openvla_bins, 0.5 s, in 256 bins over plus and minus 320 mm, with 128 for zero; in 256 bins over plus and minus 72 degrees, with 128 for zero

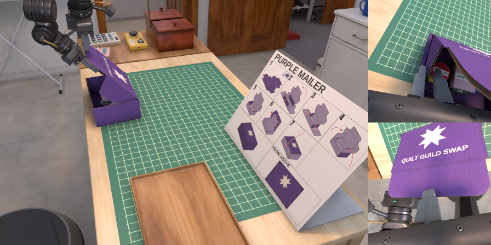R -317 -247 993, -13 61 78, 34 77 -55, 0. L -339 -207 1160, 61 49 62, 41 48 -78, 15. Base. Camera 624, 0 -81 -58

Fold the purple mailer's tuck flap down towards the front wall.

126 131 130 128 127 128 0 114 113 121 126 124 132 24 128 128 128
